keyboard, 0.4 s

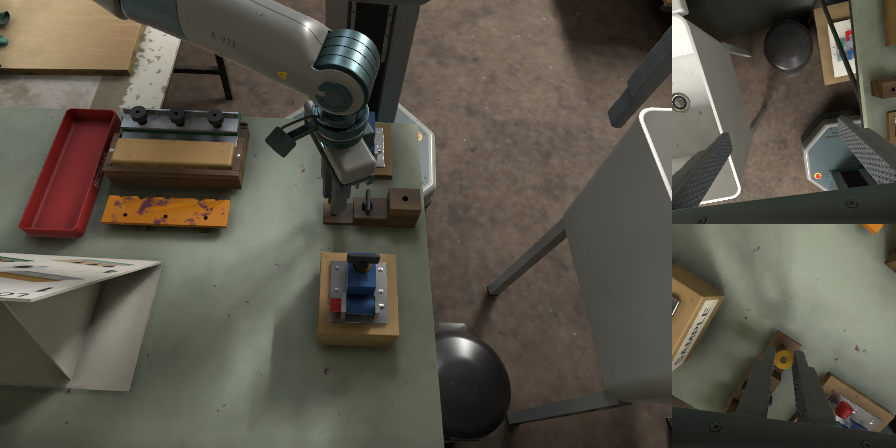R 19 602 373, 0 100 0, -41 0 91, 21. L 394 356 332, 0 100 0, -100 0 9, 128. Base. Camera 1451, 3 88 48, 100 -4 0

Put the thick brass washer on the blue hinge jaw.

R> d19 r39 w55 q12 x21
